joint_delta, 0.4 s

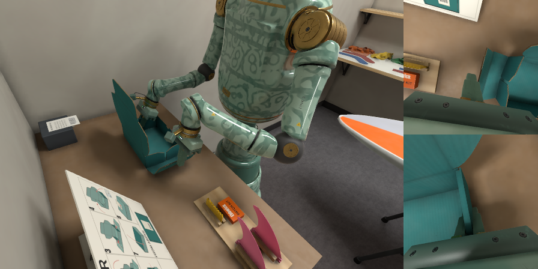R joints 11 7 -18 88 26 -73 26, 492 -163 803, 50 11 -86, 22 -98 0, 9. L joints 22 27 -40 111 65 -123 99, 406 186 887, 21 5 -98, 22 -97 -1, 0. Torso joints 422. Base. Camera 585 665 1422, -36 -69 -62, -91 40 8

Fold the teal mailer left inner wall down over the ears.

R500500499499498503500495 L466505533499463703404500 B500500500
